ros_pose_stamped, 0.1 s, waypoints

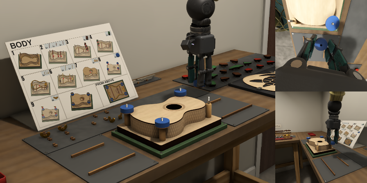R 562 -269 1005, 0 0 -100, 90 -44 0, 37. Base. Camera -67 938 1437, 56 -76 -33, -82 -58 -4
pose: {position: {x: 0.5622, y: -0.2687, z: 1.0048}, orientation: {x: 0.849, y: 0.528, z: 0.002, w: 0.001}}
gripper: {position: 0.0372}
base: {forward: 0.0000, left: 0.0000, turn_left: 0.000}

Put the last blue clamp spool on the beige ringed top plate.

pose: {position: {x: 0.5078, y: -0.2092, z: 1.0248}, orientation: {x: 0.849, y: 0.529, z: 0.003, w: 0.000}}
gripper: {position: 0.0276}
base: {forward: -0.0003, left: 0.0000, turn_left: 0.000}
